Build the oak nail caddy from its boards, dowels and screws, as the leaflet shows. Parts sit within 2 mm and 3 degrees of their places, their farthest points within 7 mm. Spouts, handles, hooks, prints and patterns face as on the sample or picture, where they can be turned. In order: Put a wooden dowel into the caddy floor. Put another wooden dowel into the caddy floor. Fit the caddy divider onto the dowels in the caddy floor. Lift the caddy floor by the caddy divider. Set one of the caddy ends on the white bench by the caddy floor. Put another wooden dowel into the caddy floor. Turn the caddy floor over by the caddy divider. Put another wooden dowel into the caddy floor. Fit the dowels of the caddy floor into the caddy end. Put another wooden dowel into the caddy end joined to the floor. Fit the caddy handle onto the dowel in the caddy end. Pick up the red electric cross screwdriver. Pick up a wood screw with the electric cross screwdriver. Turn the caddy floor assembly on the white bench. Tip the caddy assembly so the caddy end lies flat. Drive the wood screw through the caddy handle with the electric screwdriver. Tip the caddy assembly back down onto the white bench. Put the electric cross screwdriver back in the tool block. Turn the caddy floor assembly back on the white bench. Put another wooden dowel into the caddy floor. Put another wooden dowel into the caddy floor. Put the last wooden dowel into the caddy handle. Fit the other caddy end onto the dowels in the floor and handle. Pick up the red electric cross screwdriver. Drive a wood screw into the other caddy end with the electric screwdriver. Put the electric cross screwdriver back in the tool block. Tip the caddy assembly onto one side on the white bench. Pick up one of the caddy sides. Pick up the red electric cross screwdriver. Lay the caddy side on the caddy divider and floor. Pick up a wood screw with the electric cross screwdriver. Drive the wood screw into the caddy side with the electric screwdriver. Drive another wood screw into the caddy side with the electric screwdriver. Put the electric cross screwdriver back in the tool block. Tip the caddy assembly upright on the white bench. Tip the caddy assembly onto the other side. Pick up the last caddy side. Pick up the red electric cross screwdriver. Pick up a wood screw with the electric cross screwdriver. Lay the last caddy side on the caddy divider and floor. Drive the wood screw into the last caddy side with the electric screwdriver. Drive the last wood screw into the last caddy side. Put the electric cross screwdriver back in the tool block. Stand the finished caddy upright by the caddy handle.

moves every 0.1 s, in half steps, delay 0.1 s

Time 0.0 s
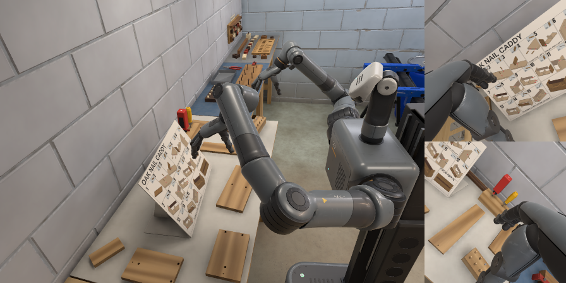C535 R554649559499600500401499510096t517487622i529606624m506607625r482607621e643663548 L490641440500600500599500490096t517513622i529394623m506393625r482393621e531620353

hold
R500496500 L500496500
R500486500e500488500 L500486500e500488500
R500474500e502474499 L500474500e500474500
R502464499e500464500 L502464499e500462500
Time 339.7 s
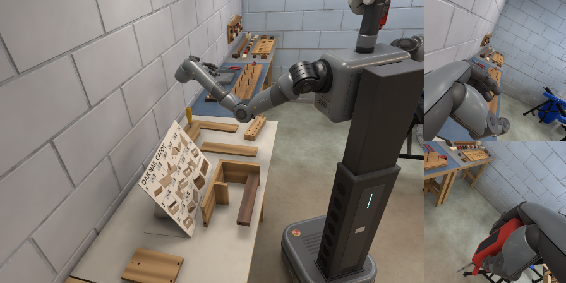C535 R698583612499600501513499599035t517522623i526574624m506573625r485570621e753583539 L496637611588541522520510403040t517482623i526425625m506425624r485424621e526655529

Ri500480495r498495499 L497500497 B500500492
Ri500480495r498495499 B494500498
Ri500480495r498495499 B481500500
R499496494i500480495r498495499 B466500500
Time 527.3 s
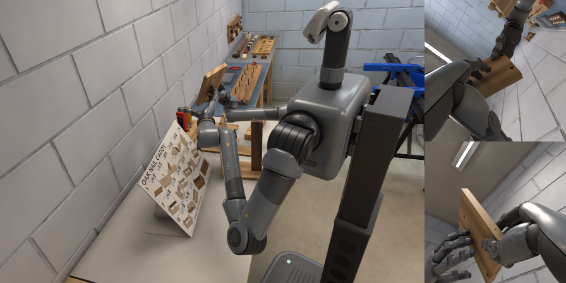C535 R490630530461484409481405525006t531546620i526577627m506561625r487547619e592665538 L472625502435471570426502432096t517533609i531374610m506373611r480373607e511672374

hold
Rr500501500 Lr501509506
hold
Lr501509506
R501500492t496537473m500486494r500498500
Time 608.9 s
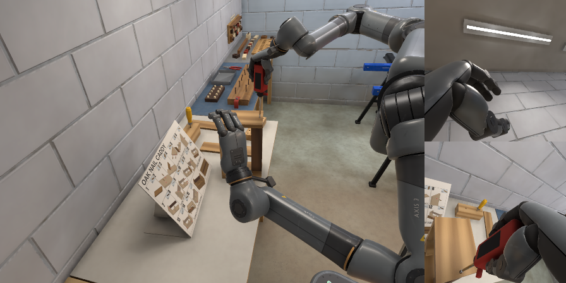C535 R536606500493600505437492577034t510520622i526570624m506574624r486568621e632568530 L499598409461491591489599505041t517482623i526424625m506424624r485423621e582626314

hold
hold
hold
hold
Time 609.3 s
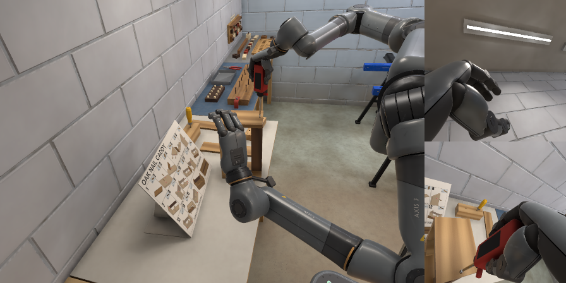C535 R536607500493600505437492577034t510520622i526570624m506574624r486568621e632568530 L499598409461491591489599505041t517482623i526424625m506424624r485423621e582626314

hold
hold
hold
hold
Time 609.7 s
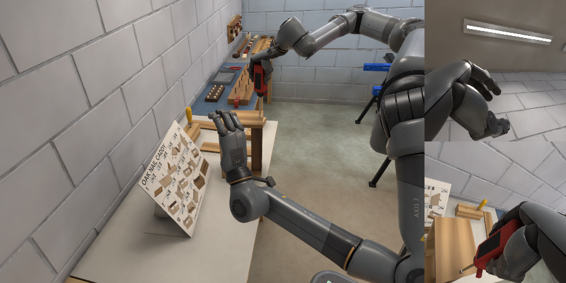C535 R536607500493600505437492577034t509520622i526570624m506574624r486568621e632568530 L499598409461491591489599505041t517482623i526424625m506424624r485423621e582625314

hold
hold
hold
hold
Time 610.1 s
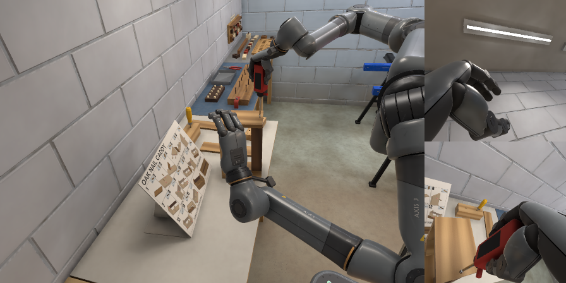C535 R536607500493600505437492577034t509520622i526570624m506574624r486568621e632568530 L499598409461491591489599505041t517482623i526424625m506424624r485423621e582625314

hold
hold
hold
hold
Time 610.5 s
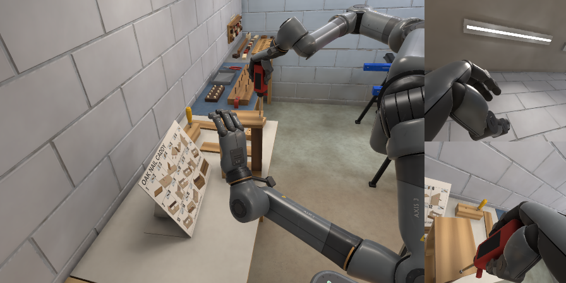C535 R536607500493600505437492577034t509520622i526570624m506574624r486568621e632568530 L499598409461491591489599505041t517482623i526424625m506424624r485423621e582626314

hold
hold
hold
hold
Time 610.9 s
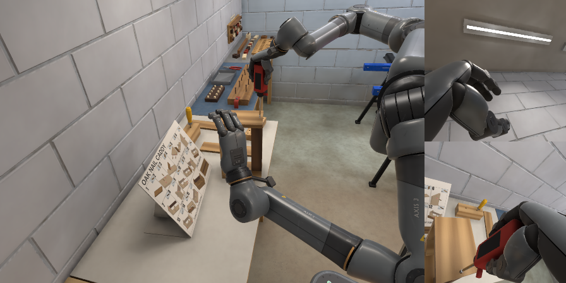C535 R536607500493600505437492577034t509520622i526570624m506574624r486568621e632568530 L499598409461491591489599505041t517482623i526424625m506424624r485423621e582625314

hold
hold
hold
hold
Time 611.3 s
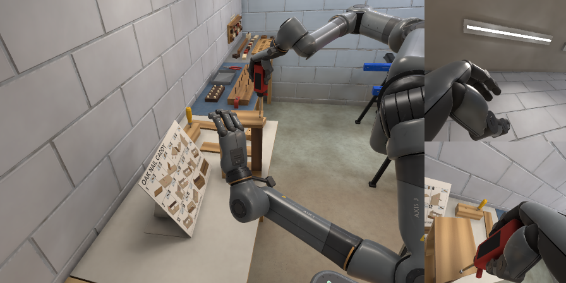C535 R536607500493600505437492577034t509520622i526570624m506574624r486568621e632568530 L499598409461491591489599505041t517482623i526424625m506424624r485423621e582626314

hold
hold
R500520503
R498522501
